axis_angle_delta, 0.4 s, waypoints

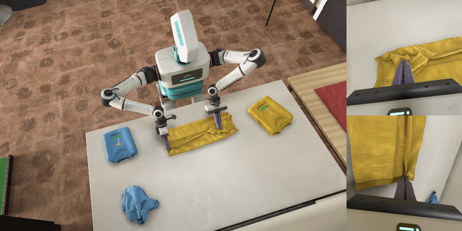R 495 -234 20, 58 0 -82, 82 1 58, 3. L 453 124 26, 64 1 -77, 1 -100 0, 3. Base. Camera 1015 -242 1344, -49 7 -87, 26 96 -7

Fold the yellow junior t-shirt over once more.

right position: 0.0 0.0 0.0; gripper: 0.2
left position: 0.2 0.1 0.2; rotation: -0.35 0.93 -0.10 0.5; gripper: 0.0
base: 0.0 0.0 0.0
